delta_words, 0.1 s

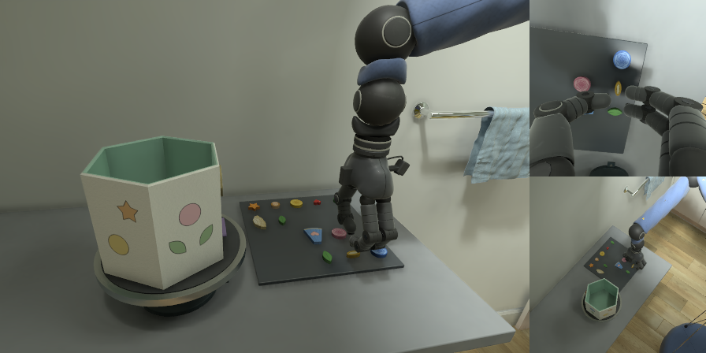R 185 354 497, 0 100 0, 25 0 -97, 19, tips 0 -21 159, 15 20 160, -15 20 160. Camera 408, 1 42 91, 100 -2 0

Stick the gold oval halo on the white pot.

R down 4t500501500i500500500m500500500
